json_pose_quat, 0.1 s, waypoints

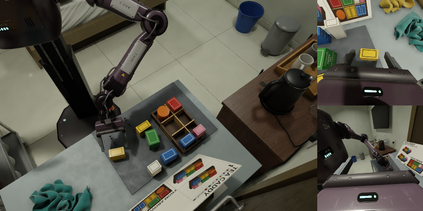R 319 -98 477, -8 99 -7, 99 8 -11, 110. L 501 200 106, 68 -5 -73, -7 -100 0, 89. Base. Camera 845 272 1015, -46 16 -87, 29 96 2
{"right": {"position": [0.319, -0.098, 0.477], "rotation": [0.528, -0.525, -0.509, -0.432], "gripper": 0.110}, "left": {"position": [0.501, 0.200, 0.106], "rotation": [0.012, 0.929, -0.035, 0.367], "gripper": 0.089}, "base": [0.000, 0.000, 0.000]}

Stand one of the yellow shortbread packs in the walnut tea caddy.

{"left": {"position": [0.510, 0.200, 0.084], "rotation": [0.010, 0.930, -0.031, 0.366]}, "base": [0.000, 0.000, 0.001]}
